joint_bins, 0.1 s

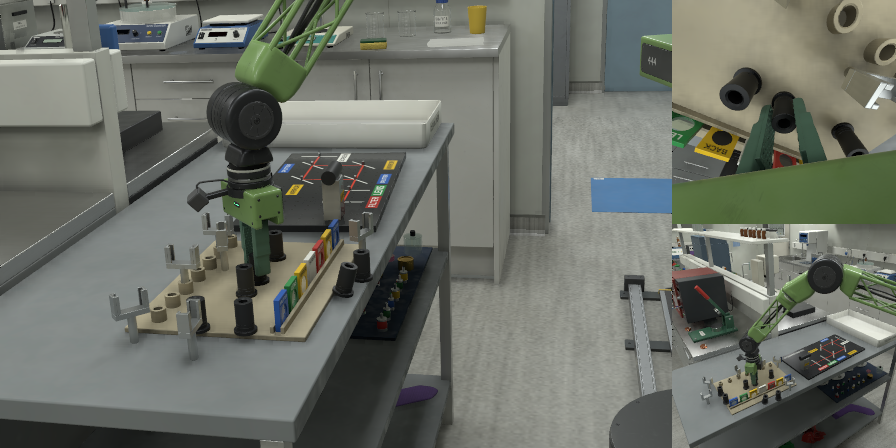R joints -21 67 73 0 39 -4, 979 344 24, 0 0 -100, 42 -91 0, 24. Torso joints 849. Base. Camera 993 1699 546, -10 -94 -32, -99 12 -6

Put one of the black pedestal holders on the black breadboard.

128 125 130 128 129 128 38 128 128 128 128
